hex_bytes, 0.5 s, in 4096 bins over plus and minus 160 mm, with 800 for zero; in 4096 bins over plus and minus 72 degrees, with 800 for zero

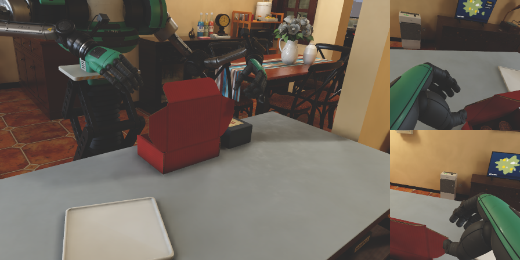R -153 219 839, 62 77 14, 53 -28 -80, 32, tips 15 23 124, 21 70 125, 4 70 125, -13 71 121, -27 73 109. L 176 270 1040, -60 64 -47, -62 0 79, 32, tips 15 -23 124, 21 -70 125, 4 -70 125, -12 -71 122, -27 -73 109. Base. Camera 503, 2 38 92, 100 -6 0

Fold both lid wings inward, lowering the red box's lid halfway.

64B965A069599498A4AC9800800800800800800800800800800800800800800800800800800800800800AA2800800800800800800800800800800800800800800800800800800
